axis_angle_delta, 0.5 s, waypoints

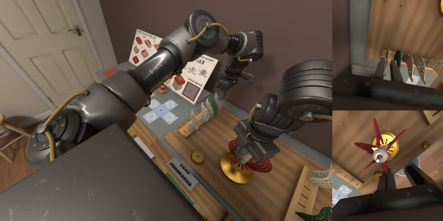R 423 23 176, 0 0 -100, -53 -85 0, 1. L 679 228 153, 0 0 -100, -100 3 0, 16. Base. Camera 106 58 594, 48 50 -72, 72 -69 0

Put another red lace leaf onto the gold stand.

right position: 0.0 0.0 -1.5; gripper: 0.0
left position: 0.0 0.0 0.0
base: 0.0 0.0 0.0
